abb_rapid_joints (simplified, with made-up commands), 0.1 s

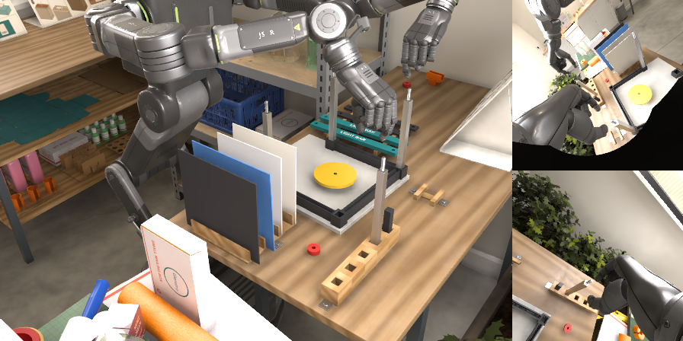R joints 98 21 -88 65 67 -72 49, 658 -108 1103, 0 0 -100, 100 -2 0, 19, tips 15 23 124, 15 70 125, 6 44 75, -10 40 66, -22 39 59. L joints 83 13 -22 37 66 -110 -72, 599 176 1114, -1 -1 -100, 3 100 -1, 18, tips 15 -24 124, 15 -70 126, 6 -44 75, -10 -41 66, -21 -40 59. Torso joints 338. Base. Camera 1095 -928 1629, -56 61 -56, 76 65 -5
T_ROB_R: MoveAbsJ [98.3,20.7,-87.8,65.5,67.3,-71.9,48.9], v10, fine, tool0;
T_ROB_R: g_MoveTo 18.8;
T_ROB_R: Set_thumb [14.9,23.2,124.4];
T_ROB_R: Set_index [15.2,70.4,125.3];
T_ROB_R: Set_middle [6.5,43.7,74.6];
T_ROB_R: Set_ring [-10.0,40.0,66.2];
T_ROB_R: Set_little [-21.6,39.2,59.3];
T_ROB_L: MoveAbsJ [82.8,12.6,-21.8,37.2,66.5,-110.0,-72.3], v10, fine, tool0;
T_ROB_L: g_MoveTo 18.1;
T_ROB_L: Set_thumb [15.1,-23.7,124.1];
T_ROB_L: Set_index [15.4,-69.8,125.5];
T_ROB_L: Set_middle [6.3,-43.8,74.5];
T_ROB_L: Set_ring [-10.1,-40.7,66.1];
T_ROB_L: Set_little [-21.3,-39.5,59.4];
Set_torso [337.8];
Set_base [0.0,0.0,0.0];

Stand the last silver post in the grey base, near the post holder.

T_ROB_R: MoveAbsJ [98.3,16.2,-90.0,54.1,70.0,-67.2,42.7], v500, fine, tool0;
T_ROB_R: g_MoveTo 18.6;
T_ROB_R: Set_thumb [15.1,23.2,124.4];
T_ROB_R: Set_index [15.1,70.5,125.3];
T_ROB_R: Set_middle [6.4,43.7,74.1];
T_ROB_R: Set_little [-21.4,39.2,59.4];
T_ROB_L: MoveAbsJ [83.8,12.5,-21.7,37.2,66.6,-110.5,-71.8], v40, fine, tool0;
T_ROB_L: g_MoveTo 18.0;
T_ROB_L: Set_thumb [15.2,-23.6,124.1];
T_ROB_L: Set_index [15.3,-69.9,125.5];
T_ROB_L: Set_middle [6.1,-43.0,73.9];
T_ROB_L: Set_ring [-10.2,-40.8,65.9];
T_ROB_L: Set_little [-21.0,-39.6,59.4];
Set_torso [329.7];
